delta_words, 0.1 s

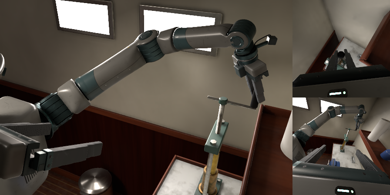R -151 333 400, 50 49 72, 85 -8 -53, 128. L 396 485 812, 42 90 10, 23 0 -97, 26. Camera 1921, 0 52 86, 100 0 0

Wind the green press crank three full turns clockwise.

R left 1 L left 53 near 47 cw 1 tipleft 1 close 25
